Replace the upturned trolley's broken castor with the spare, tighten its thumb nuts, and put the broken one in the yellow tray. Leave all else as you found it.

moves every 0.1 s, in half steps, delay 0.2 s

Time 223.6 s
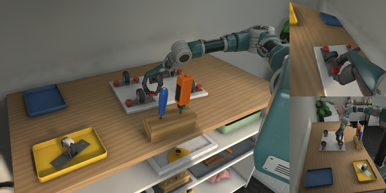C532 R511624457496599490409500541022t515529624i524566625m506565625r490543556l478541551e617565463

R501502498t502517495
R501504498t502519494i498490497m500492497
R501504498t502520494i498489497
R501504498e502494501
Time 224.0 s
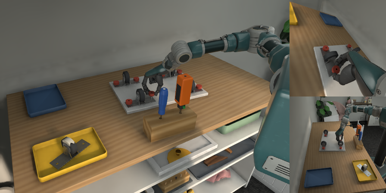C532 R511625457496599490409500541022t515529624i524566625m506565625r490543556l478541551e617565463

R501504498
R499504497
R500506496t501518494
R501506496t501517495i498490498m500493498
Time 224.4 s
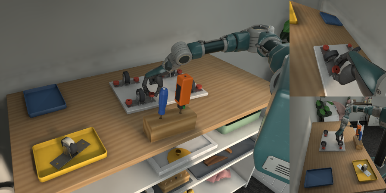C532 R511626458496599490409500541021t515529624i524566625m506565625r490543556l478541551e617564463

R501506498
R501506498t501516496
R501506496t501514496i499491498m500494498
R501504496t501512497i499492498m500495498
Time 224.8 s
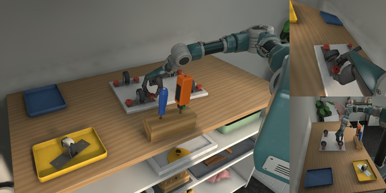C532 R511628458496599491409500541022t515529624i523566625m506565625r490543556l478541551e617565463

R501498498t500509498i499494499m501497499
R501498498500500500500t500508498i499495498
hold
Rm500497499
hold
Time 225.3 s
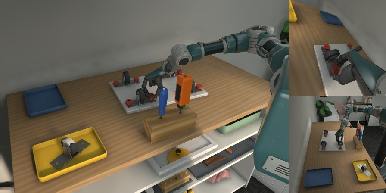C532 R511628457496599491409500541023t515528624i524566625m507565625r490543556l478541551e616565463

hold
R502498494500524500500t500511497i499493499m500496499
R500500494500552500500t501513496i498492498m500495498
R500500494500580500500t501513496i498491498m500494498e461526501
R500500494500604500500t502512497i498492498
R499500493502616501500
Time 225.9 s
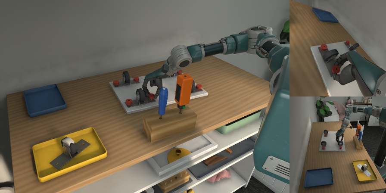C532 R511628457494599491418500557022t514529624i524566625m506566625r490543556l478541551e615566463

R499500493503618499500e388514494
R498498495501618498500e385510486
R498498495501614498500t502509498i499495499m500496499e390508479
R498500495501594498500t501503500i500498500m500499500e411494479
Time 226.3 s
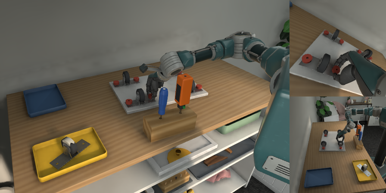C532 R510628457489599498485500599022t514529624i524566625m506566625r490543556l478541551e597571463

R498498495501564498500t501500500i500501500m500501500e438478484
R499498497501514498500t500499500i500502500m500501500
R501500498501464498500t501498500i500502500m500502500e524478510
R503500499500422500500t500497500i500502500m500502500
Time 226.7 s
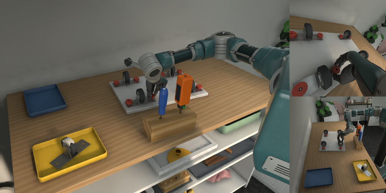C532 R510628457490599505550500586024t513528624i524567626m506567625r490543556l478541551e579570459

R503498499498394499500t500497500i500502500m500502500
R503498499498384499500
R503498499499384502500t501498500r500500503l500499501
R503498499499388502500r500498506l501498505
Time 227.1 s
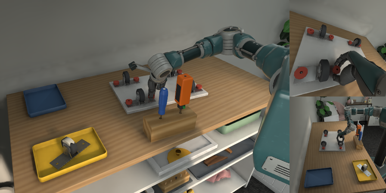C532 R510628457490599500503500600029t513525624i524569626m506570625r490543556l478541551e590566462

R502498501499394502500t501502500i500498500m500499500r500497510l501498508
R500496500499410502500t501502500i500499500l501499507e562490497
R497496501501430503500t502519495i499491498m500491497r500499503l501500503
R498496499501474503500t505537485i498481494m499482493r500500497l500501499
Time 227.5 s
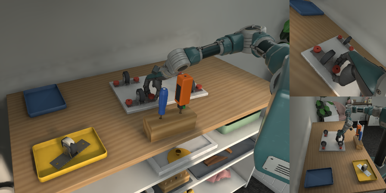C532 R511629457494600492429501570031t514524624i524570626m506570625r490541562l478539555e612565463

R501498498499524502500t507547473i497474489m499476488r500500497l501500497
R500498496499566502500t505539481i497480493m499481492r500500497
R500498496500594500500t505537482i496480493m499481492r500500497l501501498
R498496495500610500500t504533485i496482494m499483493l500500498
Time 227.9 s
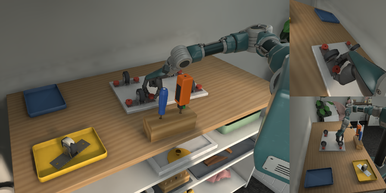C532 R511628457495599491416500554020t515531623i525566625m506566624r490540563l479540557e615564463

R497498497500618500500t503527489i498485496m500486495r500500497l500500498
R499498497503620499500t502521493i499488497m501490497r500501497l500500498e386514489
R499498497503620499500t502515495i499492498m501493498r500500498
R497498497503604499500t501508498i499496499m500496499r500500499e403508478
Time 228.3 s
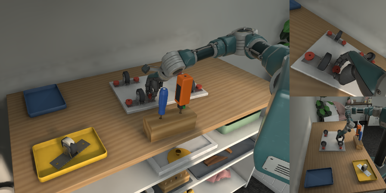C532 R510628457489599496476501597020t515531623i524566625m505566624r490540560l479540554e599568463

R499498497501580498500t501501500i499500500m499500500r500499502l500500501e428488482
R501496498501526498500t501500500i500501500r500500502e471464493
R501498498501460498500t501499500i500502500m500501500
R504500500500414500500t501499499i500502499m500502499e567472521
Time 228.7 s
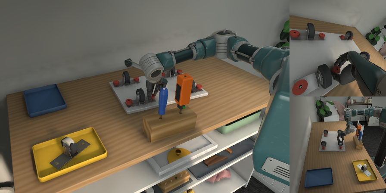C532 R510628457490599505548501588023t514529624i524566625m506567625r490540559l478540553e579569459

R505500498498392499500t500498499i500504499m500503499
R503498499498384499500t500498499i500502500
R503496499500382500500m500501500
R503498499499390502500t500497501m501499501r500500502l501499502
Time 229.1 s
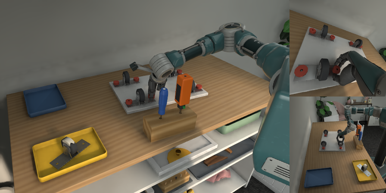C532 R510629457490599500499500600028t515527623i524569625m505569624r490540560l478540554e591563462

R500498500499400502500m501499501l501498503
R500498500499412502500t500500501i500498500r500500505l500499505
R500498500499438504500t500504500i500496500m501495500l500500504
R497496501499464504500t500504500r500500503
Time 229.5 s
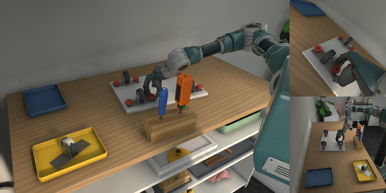C532 R511628457494600492426501568032t515524624i524570625m506570625r490540562l479539556e612563463

R498496499499484502500t500499500i499500500m500499500e505490498
R501498498t501513497i499494499m500494498r500500499l500500499
Rt503525492i498489497m499489495r500500497l501500497
Rt502518495i499492498m500492497
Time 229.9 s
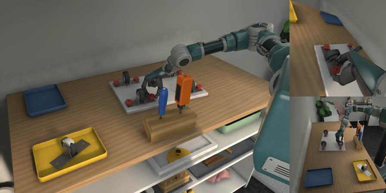C532 R510628457496599490409500541026t515526624i524567625m507567626r490540566l479539560e616562463

R501500498500506500500t502521493i498490497m499490496r500500497l501501497
R501500496500528500500t502522492i498489496m500489495r500500497l501500497
R500500496501552498500t502523492i498487496m500487495
R500500496501580498500t502520494i499488497m500488496r500500497l500500498
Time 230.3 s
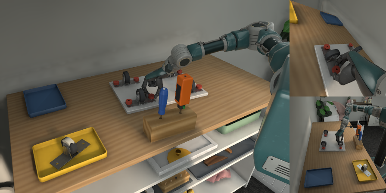C532 R511628457495599490409500542022t515529624i524566625m506566625r490540563l479539557e616561463

R500498494501602498500t502522493i499487497m499487496r500500497l500500498
R500500494502614501500t503524491m499487495l500500498
R498500495503618499500t503522493i498488497m500488496r500501498l500501498
R498500495501618498500t502516495i498492498m500491497e387514485
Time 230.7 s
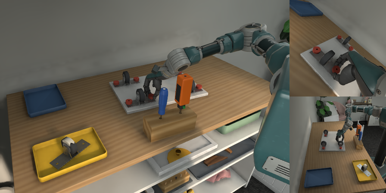C532 R510628457491599493445501583021t515530624i524566625m506566625r490540559l479539554e607563463

R498500495501614498500t501511497i499495498m500494498e392510478
R500500496501594498500t501504499i500498499m499498499r500499500l500499500
R500498496501564498500t501500500i500501500m499500500r500499501l500499501e442500483
R501500498501512498500t501499500i500501500m500501500e484482496
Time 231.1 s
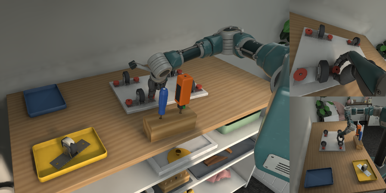C532 R510628457489599503527500596022t514529624i524565625m506566625r491541557l479540552e584567461

R501498498501462498500t501499500i500502500m500502500
R503500497498422499500t500498500i500502500m500502500e563480519
R503500499498396499500t500497500i500503500m500503500
R503498499498384499500
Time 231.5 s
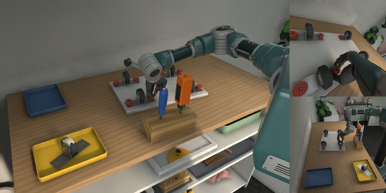C532 R510628457490599505540500592026t515527624i525567625m506568626r491540558l478539553e580565460

R503498499499382502500m500501500r500500502l500500502
R503498499499388502500t500498500l500500503
R503498499499394502500t500500501i499499500m501498499r499501507l500500506
R500496500499410502500t500501500e561492499
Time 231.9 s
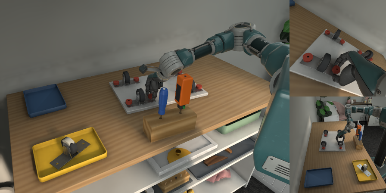C532 R510629457491599495461501592031t515525624i525570625m506571626r491540559l478539553e602563463

R499496502501430503500t502518496i498491498m500491497r500501503l501500502
R498496499501472503500t504538485i498481494m499482493r500501498l501500498
R500498496499522502500t507550470i497473489m499475487r500500497
R500498496499566502500t507545473i497475490m499478489r500500497l501500497
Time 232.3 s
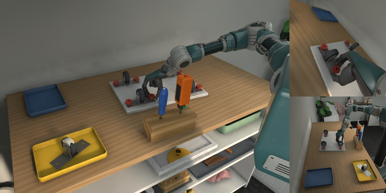C532 R511628457496600491413500549026t515527624i524569625m506568625r490540565l478539559e615561463

R498498495500596500500t507543475m498477489r500500497
R498498495500610500500t508537481i495480493m495479492l501501498
R497498497502616501500t508531486i496483495m498482494r500500497l500500498
R497498497503618499500t508525490i496487496m496486495l500500498e386510489
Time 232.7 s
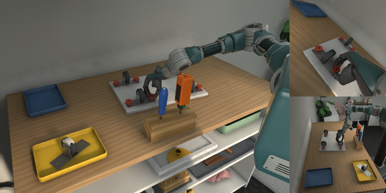C532 R511628457492599493438501579020t513532623i526566624m508567624r490541561l479539556e609563463

R497498497501620498500t506517495i497491498m498490497l500500498
R497498497503604499500t502509498i499495499m500496499l500501500e408516478
R497498497503580499500t498501500i501500500m501501500r500500501l500500501e428504480
R499498497501526498500t498500500i501500500m501502500e471480493
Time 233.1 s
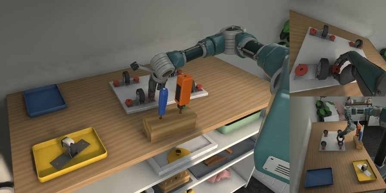C532 R510628457489599501519501598021t515530624i524566625m506566625r490540559l479540553e587567461

R501498498500460500500i501502500m501502500
R504498500498414499500t500499500m501502500
R504500500498392499500t500498499i500503500m501503500
R503498499500384500500t500497499i500503500
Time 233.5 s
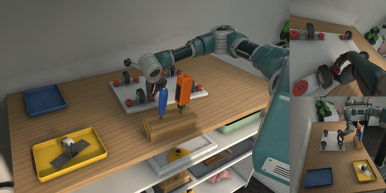C532 R510628457490599504537500593025t513528624i525567625m507569625r490540560l479540554e581565460

R503498499500384500500i500501500m500501500e614490511
R503498499499390502500t500498500i500499500m500498500r500500501l501500501
R500498500499398502500t501497501i499499500m499498500r500500503l500500502
R500500500499412502500t502501501i499497500m499497500r500500506l500499505
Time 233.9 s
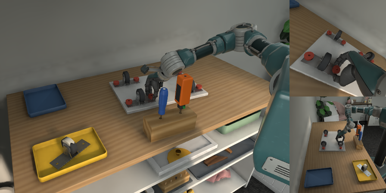C532 R510629457492600495457501590031t513525623i525571625m508572625r490540560l479540554e603563463

R499498502499438504500t502503501i499496500m499500500
R500496500499464504500
R499498497499484502500t501500500i499499500m499499500
R501498498t501512497i499494498m499492498r500500499l500501499
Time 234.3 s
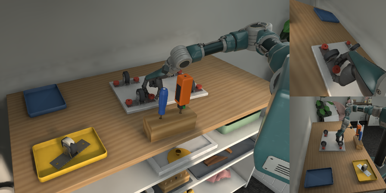C532 R511629457495599491412500547029t514525624i524568625m507570625r490540565l479539558e615562463

Rt503527490i498486496m499485495r500500497l501501498
R501498498t503528489i498485495l501501497
R501498498500506500500t503524491i498487496r500500497
R501498498500528500500i498486496m500487496r500500497l500500498e489494500
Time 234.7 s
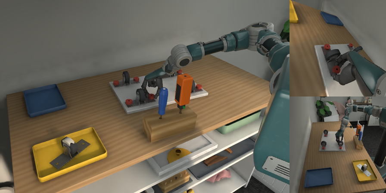C532 R511628457495599490409500541022t515529624i524566625m506567625r490540565l479539558e616562463

R499498497501552498500t502521493i498487496m500488496l500500498
R500498496501580498500t502518494i498488497m500490497r500500497l500500498
R500500496503602499500t501514496i498491498m500492497l500501498
R500500496502614501500t501511497i498493498m500494498r499500497l500501498
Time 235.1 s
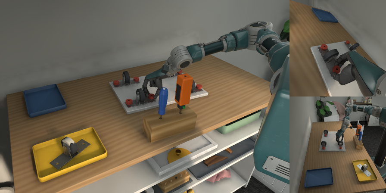C532 R510628457494599491419500558021t515530624i524566625m506567625r491540561l479540555e614562463

R500500496500618500500t501510497i499494498m500495498l500501498
R500500496501618498500t501509498i499495499m500496499r500501498l500501498e387516485
R500498496501614498500t501507498i499496499m500497499r500501499
R500498496501594498500t500503500i500499500m500499500r500500501l500500501e416516477
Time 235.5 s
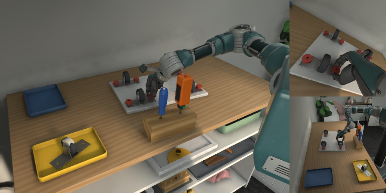C532 R510628457488599498485500599022t515528624i524565625m506566625r490540558l478541553e596565463

R500500496501564498500t501500500i500501500m500501500e440496482
R500500496501512498500t501499500i500502500m500501500
R501498496499462497500t501499500i500502500m500502500e522476509
R504498500498422499500t500498500i500502500m500502500
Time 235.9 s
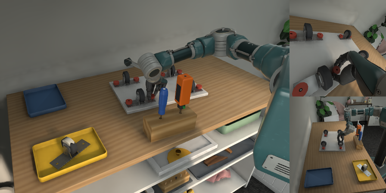C532 R510629457490599506551500586024t514527624i524566625m506567625r490540558l478541553e578567459

R503498499500396500500t500497500i500503500m500503500
R503498499500384500500i500502500m500501500
R503500499500382500500t500498500r500500501
R503500499499388502500r500500502l500500502
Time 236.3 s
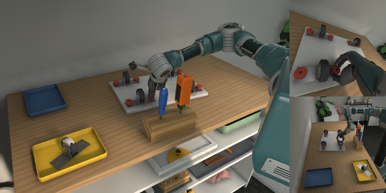C532 R510628457489599500504500600029t515525624i524569625m506570625r490540558l478541553e590563462

R501498498499394502500t500501500i500498500m500499500r500500507l501498506e588494501
R500498500499408502500t500504500i500495500m500495500r500500507l501498506
R500498500499428502500t501509499i499495499m500496499r500500504
R500500500499474502500t503527491i498487496m500487495r500501499l500500499
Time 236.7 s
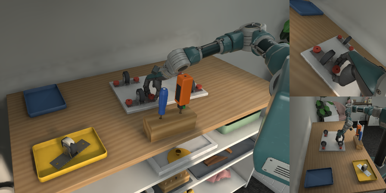C532 R511629457494600492429501570031t515524624i524570625m506570625r490540561l478540555e611562463

R501498496499524502500t505539481i497479492m499481491r500500497
R500498494500566500500t503530487i498484495m499486494r500500497l501500497
R500498496502594501500t503530487i497482494m499484493r500500497l501501497
R498498495502610501500t503528488m500484494r500500497
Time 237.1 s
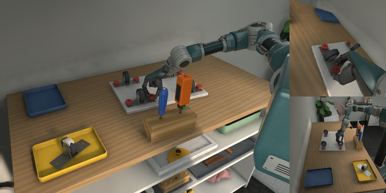C532 R511629457495599491416500554021t515531623i524567625m506567624r490541564l479539558e614562463

R497498497500616500500t503525491i498485496m500486495r500500497l500500498
R497498497501618498500t503521493i498488497m501489497r500500497l500500498e386508489
R499498497501618498500t503517495i499491498m500492498
R499498497503604499500t501509498i499496499m500496499r500500499e406516477
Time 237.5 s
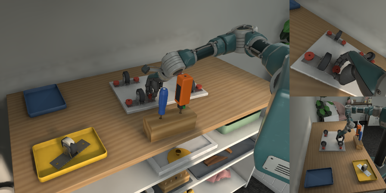C532 R510629457489599497476501597021t514530623i524566625m505566624r490540560l479540555e598566463

R499498497501580498500t500501500i500501500m499500500r500500502l500500501e431510479
R499498497501524498500t500500499m500501500r500500502e473482493
R501498496501458498500t501500499i500502499m500502499
R505498498498414499500t501499499i500502499m500502499e570478519
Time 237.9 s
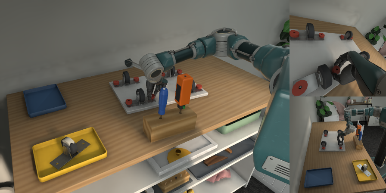C532 R510629457490599505548501587023t513528624i524566625m505567625r490540559l479540553e579568459

R504498500498392499500t500498500i500503500m500503499
R503500499500384500500t500498500
R503500499500382500500m500499500
R503498499500388500500t500497500m500499500r500500502l500500502
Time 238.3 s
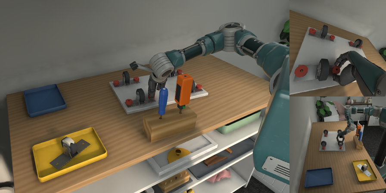C532 R510628457489599499499501600028t514527623i524569625m505570624r490540560l478540554e591563462

R500498500499398502500t500498501m501499501r500500503l501499503
R498498499499412502500t501501501i500497500m501499501r500500505l500499505
R499498502499438502500t501503501i500495500m501501501
R499498502499464504500t501504500l500500502
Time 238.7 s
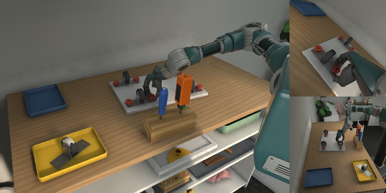C532 R511629457494600492426501568031t514524624i524570625m505570625r490540562l478540556e611562463

Rt501507499i499497500m500496499
R501500498500496500500t502521493i498491497m500488496r500500498l501501498
Rt502526491i498488496m499486495r500500497
Rt501519494i499490497m500491497l501500497
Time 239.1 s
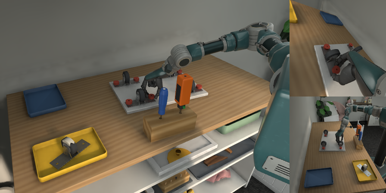C532 R510628457495599490409500541026t515527624i524567626m506570625r490540566l479539559e616562463

R501498498500506500500t502520493m500491497r500500497l500500498
R501498496500528500500t502518494m500492497r500500497l500500498e494490500
R501500496500552500500t501517494i498492497l500500498
R500500496500580500500t501514495m499493497r500500497l501501498
